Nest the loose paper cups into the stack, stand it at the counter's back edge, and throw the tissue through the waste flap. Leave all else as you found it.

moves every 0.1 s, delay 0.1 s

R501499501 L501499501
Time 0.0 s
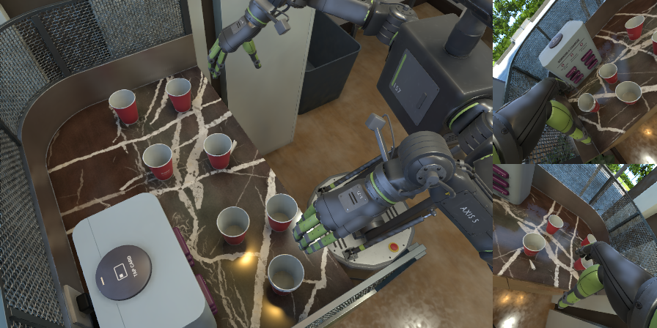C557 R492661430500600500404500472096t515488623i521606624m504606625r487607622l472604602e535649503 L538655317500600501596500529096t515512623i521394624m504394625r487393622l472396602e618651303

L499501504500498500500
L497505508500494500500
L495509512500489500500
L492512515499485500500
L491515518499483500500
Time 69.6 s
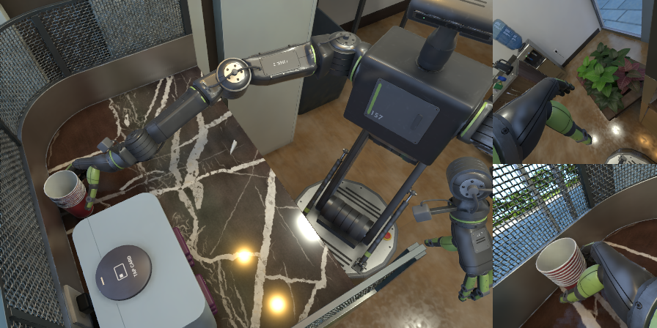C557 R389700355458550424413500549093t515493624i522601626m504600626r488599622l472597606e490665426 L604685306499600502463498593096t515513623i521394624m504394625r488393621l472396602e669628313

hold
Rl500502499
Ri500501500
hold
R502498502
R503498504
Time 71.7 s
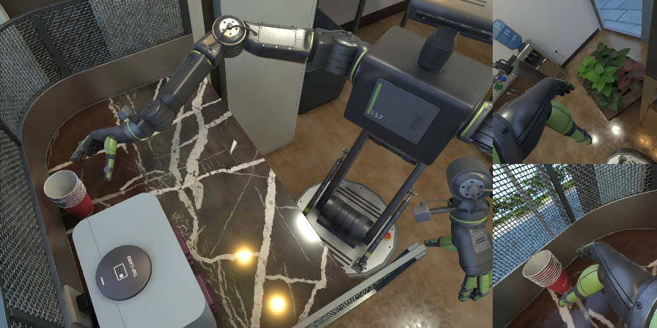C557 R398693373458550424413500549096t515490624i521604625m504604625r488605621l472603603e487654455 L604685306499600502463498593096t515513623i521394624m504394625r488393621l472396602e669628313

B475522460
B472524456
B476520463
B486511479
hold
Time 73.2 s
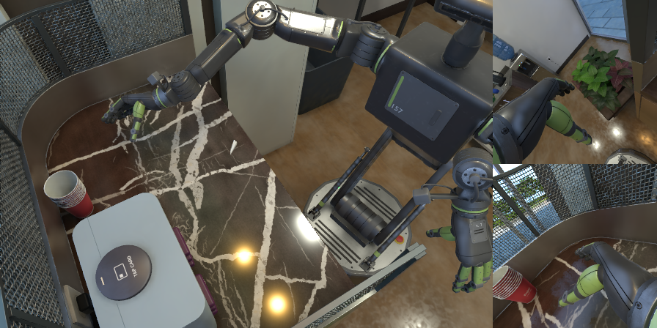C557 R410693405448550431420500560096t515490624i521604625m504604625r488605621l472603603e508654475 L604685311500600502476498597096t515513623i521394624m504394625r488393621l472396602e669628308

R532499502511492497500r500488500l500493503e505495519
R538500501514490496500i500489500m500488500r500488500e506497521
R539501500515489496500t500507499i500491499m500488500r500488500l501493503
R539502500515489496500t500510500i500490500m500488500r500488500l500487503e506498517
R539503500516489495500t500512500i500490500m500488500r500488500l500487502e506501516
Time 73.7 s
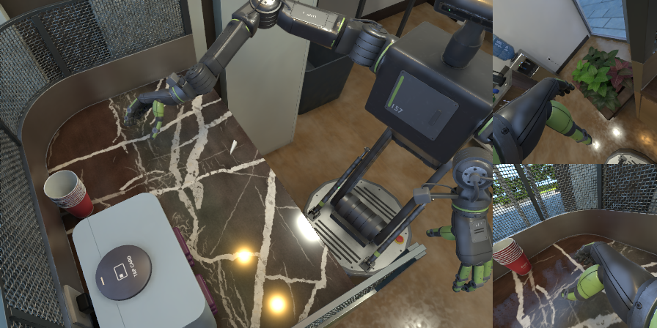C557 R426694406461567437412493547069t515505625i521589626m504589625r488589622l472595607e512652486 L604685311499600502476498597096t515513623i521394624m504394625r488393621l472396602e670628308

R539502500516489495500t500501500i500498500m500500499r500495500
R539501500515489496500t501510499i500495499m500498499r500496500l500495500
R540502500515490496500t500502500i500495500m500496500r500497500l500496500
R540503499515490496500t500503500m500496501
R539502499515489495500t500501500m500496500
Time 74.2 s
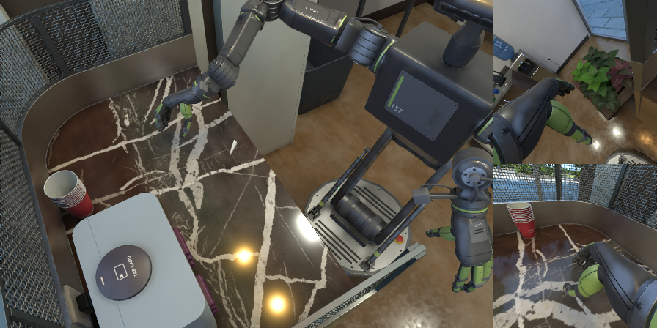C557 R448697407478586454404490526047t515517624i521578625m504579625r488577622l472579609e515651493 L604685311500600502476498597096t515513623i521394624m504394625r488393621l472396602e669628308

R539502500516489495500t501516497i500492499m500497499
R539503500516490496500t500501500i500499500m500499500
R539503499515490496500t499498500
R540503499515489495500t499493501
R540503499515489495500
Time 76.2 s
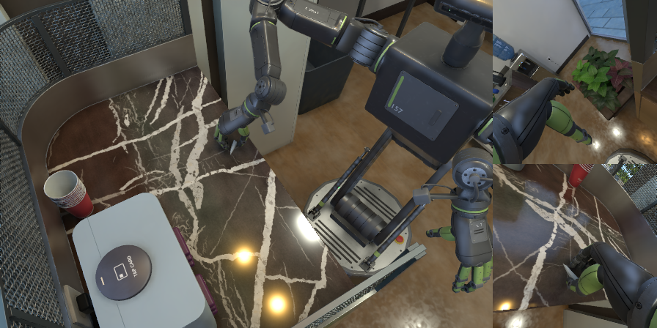C557 R489714407500600500401500488019t515532623i521563624m504567625r488568622l472570609e513648486 L604685311499600502476498597096t515513623i521394624m504394625r488393621l472396602e669628308

R501499500t499493502i500505501m500501501
Rm500501501
Rt499497502i500500502m500497501r500495500l500495500
R501500501t500503500
R501501501t500505500i500495500m500495500r500495500l500495500
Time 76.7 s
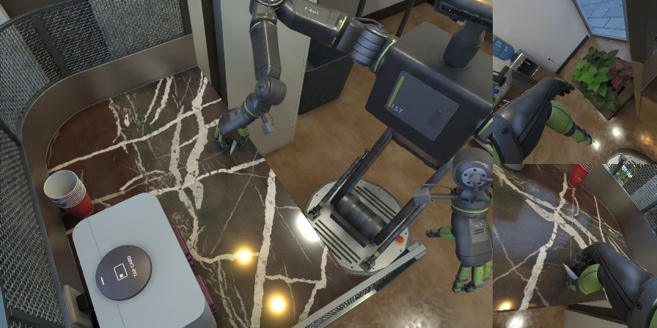C557 R489714407500600500401500488021t515529624i521565626m504565625r488566622l472568609e513648486 L604685311499600502476498597096t515513623i521394624m504394625r488393621l472396602e669628308

Rt500504500i500494500m500495500r500495500l501495500
R501500500t500503500i500494500m500495500r500495500l501495500
Rt500504500i500494500m500495500r500495500l500495500
Rt500504500i500493499m500495500r500495500l500495500
Rt500504500i500494499m500495500r500495500l500495500
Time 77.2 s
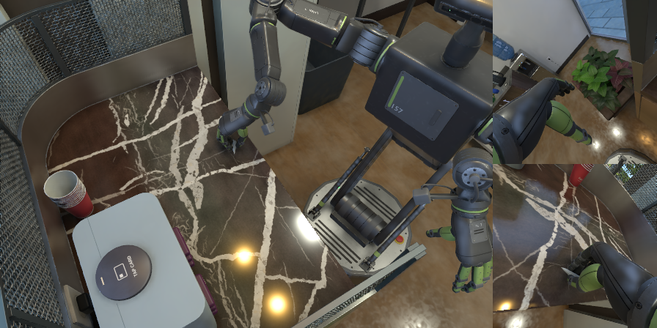C557 R489715407500600500401500488007t515535624i521556626m504558625r488558622l472560609e513648486 L604685311499600502476498597096t515513623i521394624m504394625r488393621l472396602e669628308

Rt500504500i500494500m500495500r500495500l500495500
Rt500504500i500496500m500495500r500495500l500495500
R501496501t500504500i500495499m500495500r500495500l500495500
R501485501500499500500t500505500m500495500r500495500l500495500
R502476501499498501500t500507500m500496500r500496500l500496500
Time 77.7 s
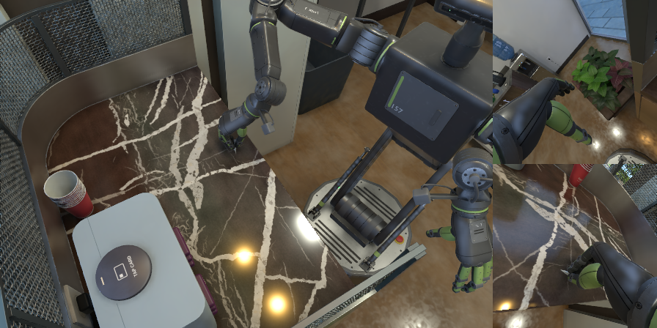C557 R489712407500600500401500487000t515538625i521550626m504550626r488550622l472552609e513647486 L604685311500600502476498597096t515513623i521394624m504394625r488393621l472396602e669628308

R504478502496493504500t500508500
R506487504492488506500t501506498i500497499m500498499
R506493505490486507500t502513495i499493497m500495497
R506497506490486507500t502519493i499490496m500493496
R505499505490486507500t502520493i499490496
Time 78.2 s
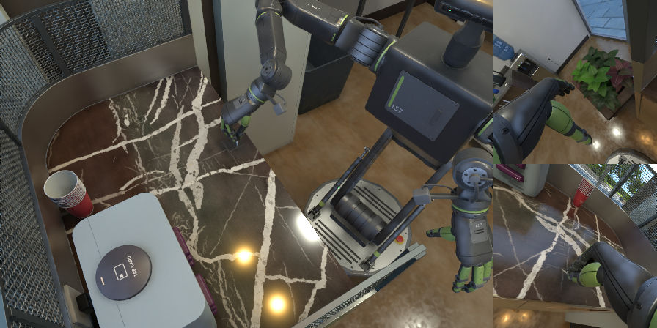C557 R491705408492599487405489470000t515541625i521548625m504549626r488547622l472549609e517651497 L604685311499600502476498597096t515513623i521394624m504394625r488393621l472396602e669628308

R505499505490485507500
R506499505490485507500
R507499505490486507500
R506498505490486507500
R505498505490485507500
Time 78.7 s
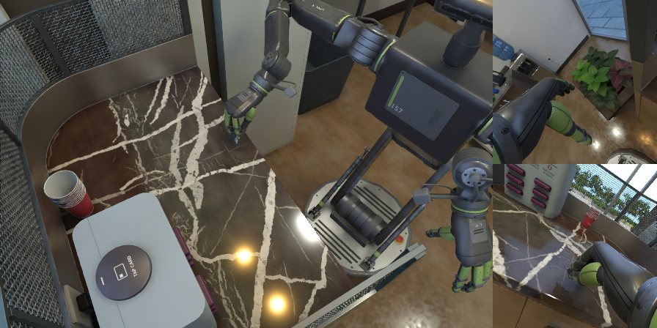C557 R493705410485592464421467448000t514542625i522549625m502549626r488547622l472549609e530666517 L604685311499600502476498597096t515513623i521394624m504394625r488393621l472396602e669628308

R505499505490485507500
R505499504490486507500m502493497
R506500504490486507500
R505500504490486507500
R503499503493489505500
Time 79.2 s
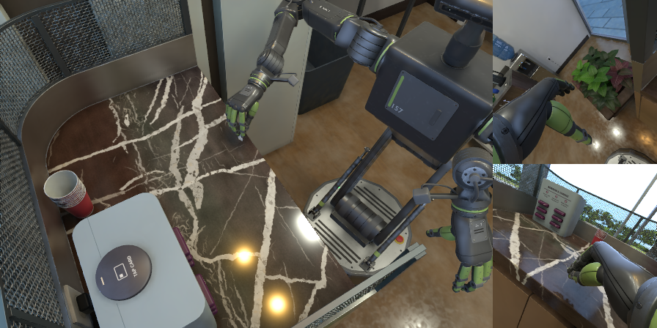C557 R496705412486583446440449438000t514542625i522549625m503549627r488547622l472549609e540673524 L604685311499600502476498597096t515513623i521394624m504394625r488393621l472396602e669628308

R502498501495493503500
R503499500496495502500
R502499501497496502500
R502499501497496502500
R502499501497495503500
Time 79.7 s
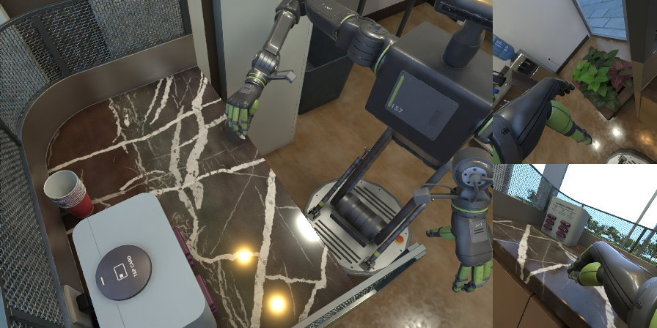C557 R496704412488577437451440436000t514542625i522549625m504550627r488547622l472549609e543670527 L604685311499600502476498597096t515513623i521394624m504394625r488393621l472396602e669628308

R502499501497495503500
R502499501497496502500
R502499501498496502500
R502499501498496502500
hold
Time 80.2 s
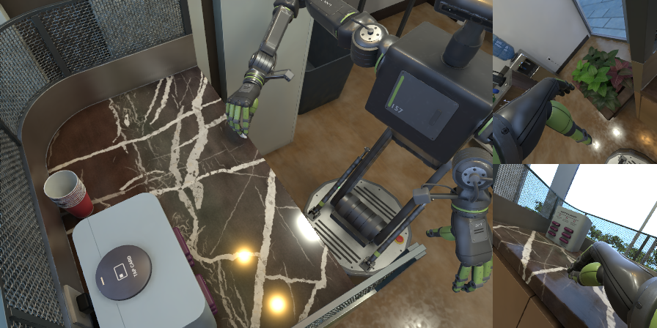C557 R497704413490573432460435436000t514542625i522549625m503550627r488547622l472549609e541662526 L604685311499600502476498597096t515513623i521394624m504394625r488393621l472396602e669628308

R501500500499499500500
hold
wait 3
R502499501
R507500509497499497500
R513501519493498494500
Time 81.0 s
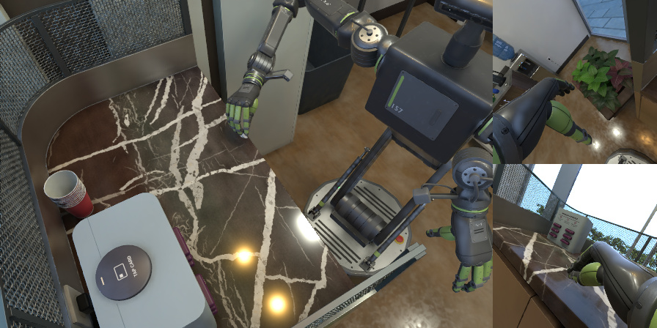C557 R497704413491572431461434436000t514542625i522549625m503550627r488547622l472549609e541662525 L604685311499600502476498597096t515513623i521394624m504394625r488393621l472396602e669628308

R519505529489498492500
R522511537487499490500
R520519541487501489500
R517528541487504489500
R511536537489508491500
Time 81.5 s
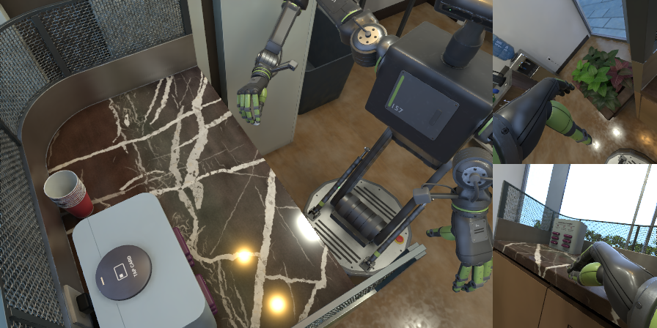C557 R507709429503557418451430449000t514542625i522549625m503550627r488547622l472549609e550656530 L604685311499600502476498597096t515513623i521394624m504394625r488393621l472396602e669628308

R505542533492511492500
R499546528495513494500
R496548523498515495500
R493548519500516496500e465525477
R490549516501516497500e465529472
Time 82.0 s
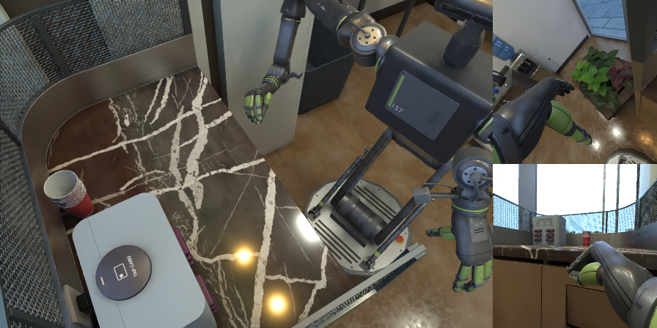C557 R509731447491545411432432472000t514542625i522549625m504549627r488547622l472549609e542662526 L604685311499600502476498597096t515513623i521394624m504394625r488393621l472396602e669628308

R488550513503517498500e471535472
R486549510504518498500t502518494e479539474
R485548508504518499500e485540475
R485548507504518499500
R482546503505518499500
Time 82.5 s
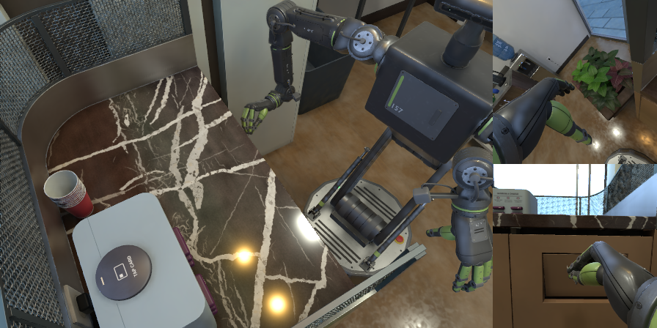C557 R500758455465549420424435493000t514543625i522549625m504549627r488547622l472549609e528681512 L604685311499600502476498597096t515513623i521394624m504394625r488393621l472396602e669628308

R480542501505516499500
R477531495504512499500
R475518490503507499500
R475509487501504499500
R476503487
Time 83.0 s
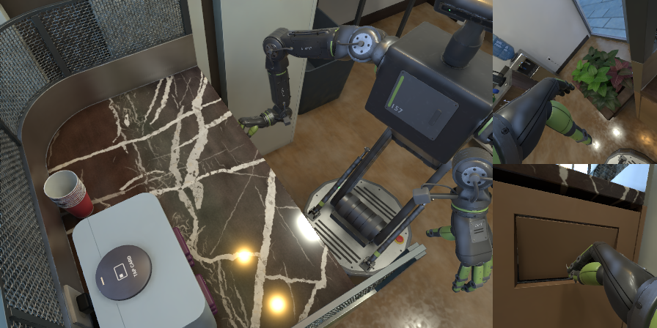C557 R488778455448555434423436507000t514543625i522549625m504549627r488547622l472549609e525697501 L604685311499600502476498597096t515513623i521394624m504394625r488393621l472396602e669628308

R476501486
R475501485
R472500484
R470500483t502515495m501494497e493503484
R467499482t501511496i499493497m501495497
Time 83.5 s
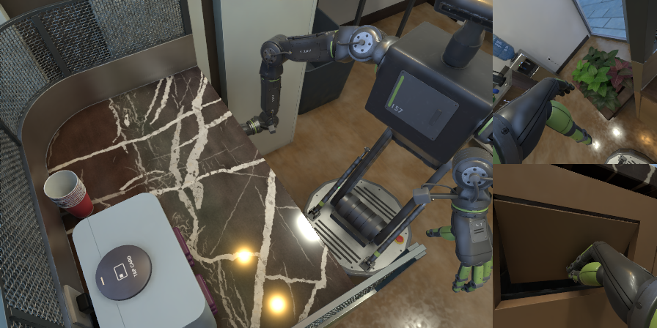C557 R474780447448555435423437508000t514543625i522549625m504549627r488547622l472549609e523700495 L604685311499600502476498597096t515513623i521394624m504394625r488393621l472396602e669628308

R466499480t501510497i499494498
R466500480t501512496i498493497
R466499481t501513495i498492497
R466499481t501515495i498491496m500494497
R466499481t502516494i499490496m500493497
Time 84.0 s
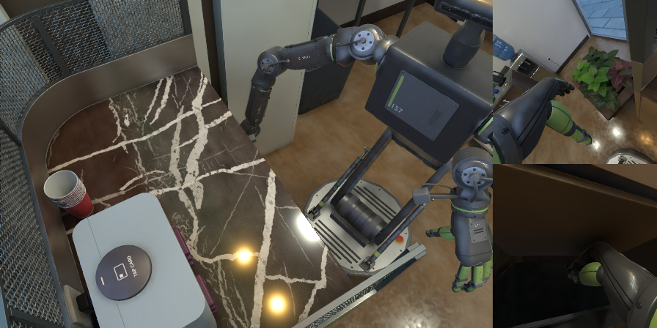C557 R455780437447555435423436509000t515543625i522550626m504550627r488547622l472549609e521704485 L604685311500600502476498597096t515513623i521394624m504394625r488393621l472396602e669628308

R466500481t502518494i498489496
R468500482
R476499487
R485498493
R489499495
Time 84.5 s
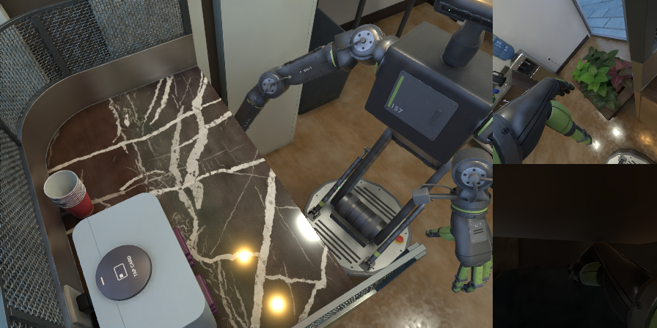C557 R438781427448555434423436508000t514543625i521549625m503549627r488547622l472549609e522712470 L604685311500600502476498597096t515513623i521394624m504394625r488393621l472396602e669628308

R490498495
R494498497
hold
R501498501501501500500
R501498501
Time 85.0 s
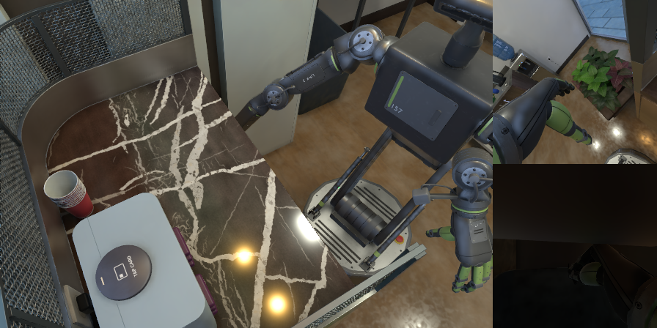C557 R433781424448555435423437508000t514543625i521549625m503549627r488547622l472549609e525717463 L604685311500600502476498597096t515513623i521394624m504394625r488393621l472396602e669628308

hold
hold
R502499501
R502500501t502510496i500497499m501500498r499505500l499505501
R503500501t502494499i501510501m501513500r499511500l498513501
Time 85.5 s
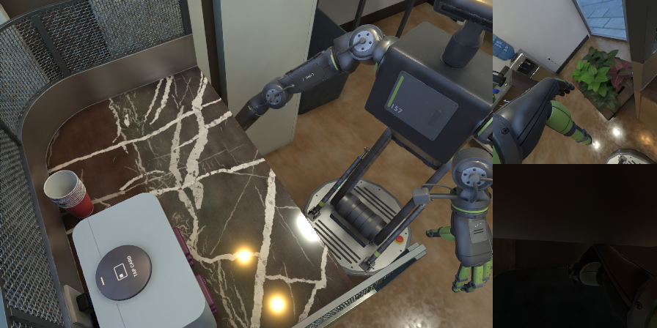C557 R434782425447555436423436508000t514543625i521549625m503549627r488548622l472550610e525717463 L604685311500600502476498597096t515513623i521394624m504394625r488393621l472396602e669628308

Rt501482499i501518501m500519499r500519500l499520501
Rt501479500i501519500m501516500l501519499
R501498501i500515499m501513499r501509499l502512499
Rr500508500l502506499
Rm500504500
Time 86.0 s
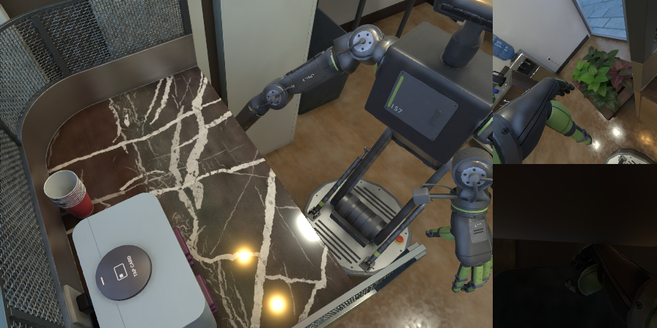C557 R434782425447555436423437508031t515523625i522570626m504569625r488566621l472572609e525717463 L604685311500600502476498597096t515513623i521394624m504394625r488393621l472396602e670628308

Rm500501500
hold
hold
R508497505
R515497509
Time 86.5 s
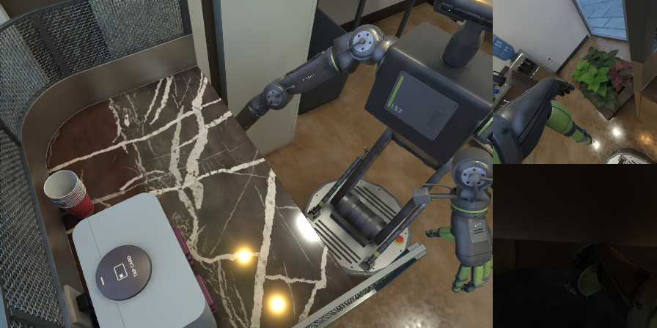C557 R434782425447556436423437508035t515522625i521571625m504572625r487572622l473573609e525717463 L604685311500600502476498597096t515513623i521394624m504394625r488393621l472396602e670628308

R519495511
R522495512
R526494514500499500500
R531495516e495483525
R536495519
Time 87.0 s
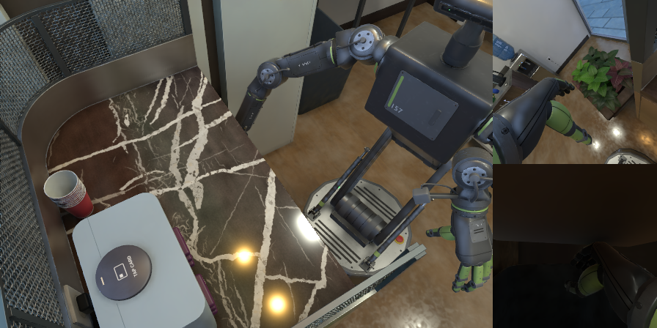C557 R446781432447555436423436508035t515522625i521571625m504572625r487572622l473573609e521708478 L604685311499600502476498597096t515513623i521394624m504394625r488393621l472396602e669628308

R540494522i499500501
R542494523
R542495523
R542496522
R541497521i500500499
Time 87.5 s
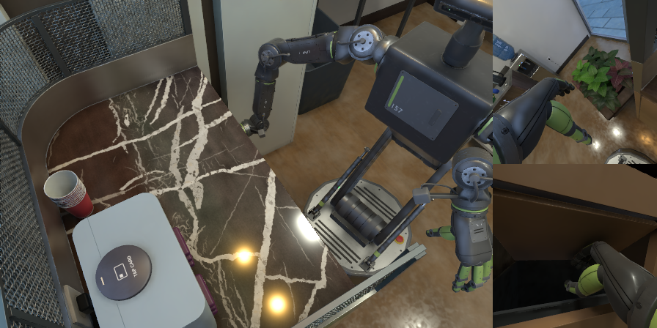C557 R468779444447556436423437509034t515522625i520571626m504570625r487572622l473573609e522700492 L604685311500600502476498597096t515513623i521394624m504394625r488393621l472396602e669628308

R537498519
R531498516
R523499512m500502501
R519499509m500502501
R522500511e502501503
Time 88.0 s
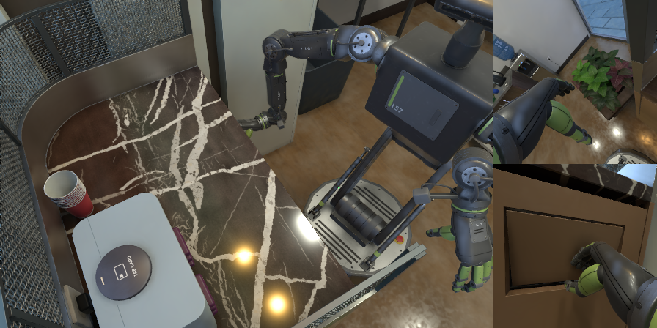C557 R484778453447555436423437509035t515522625i520571625m504571625r487572622l473573609e525697500 L604685311499600502476498597096t515513623i521394624m504394625r488393621l472396602e669628308

R527500515e503501503
R528499515m500500499
R524499513
R514499507
hold
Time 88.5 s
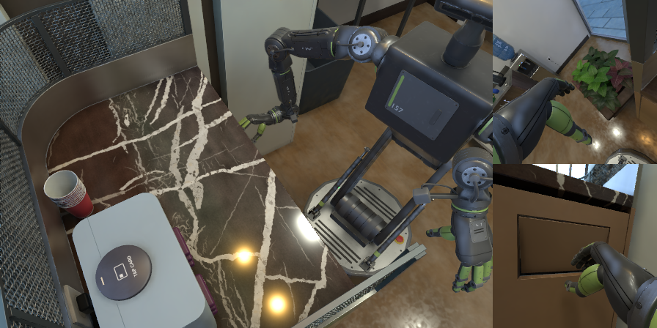C557 R497778460447556436423437508035t515522625i520571625m504572625r487572622l473573609e527698502 L604685311499600502476498597096t515513623i521394624m504394625r488393621l472396602e669628308

hold
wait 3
R500500499
hold
hold
hold
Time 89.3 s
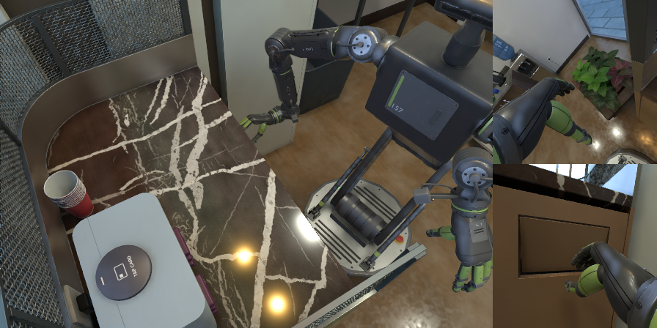C557 R497778460447555435423437508035t515522625i520571625m504572625r487572622l473573609e527698502 L604685311499600502476498597096t515513623i521394624m504394625r488393621l472396602e669628308

hold
hold
hold
hold
hold
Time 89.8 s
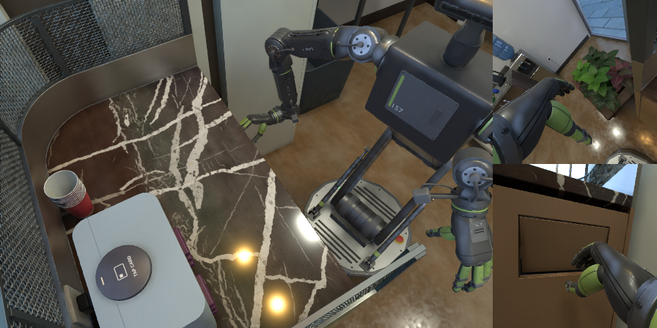C557 R497778460447555435423437508035t515522625i520571625m504572625r487572622l473573609e527698502 L604685311499600502476498597096t515513623i521394624m504394625r488393621l472396602e669628308

hold
hold
hold
hold
hold
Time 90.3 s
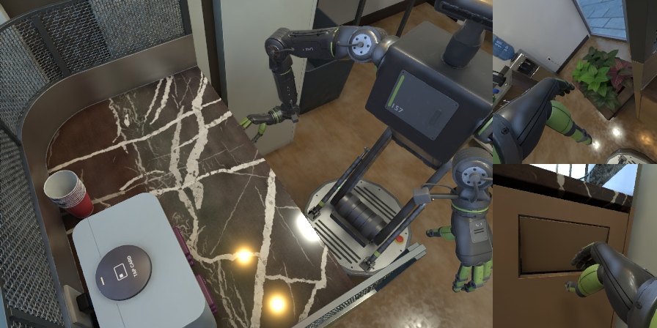C557 R497778460447555435423437508035t515522625i520571625m504572625r487572622l473573609e527698502 L604685311499600502476498597096t515513623i521394624m504394625r488393621l472396602e669628308

done
